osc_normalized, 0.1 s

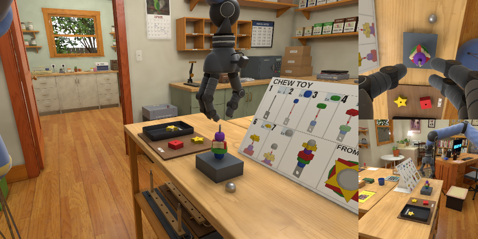R 550 -597 189, 0 0 -100, -88 47 0, 36, tips 0 -30 177, 15 29 178, -15 28 178. Base. Camera -42 -854 354, 79 54 -28, 56 -83 -2

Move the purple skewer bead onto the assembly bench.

[-0.002, 0.001, -0.018, 0.000, 0.000, 0.000, 0.52, 0.000, 0.000, 0.000, 0.000, 0.000, 0.000, 0.000, 0.000, 0.000, 0.000, 0.000, 0.000]
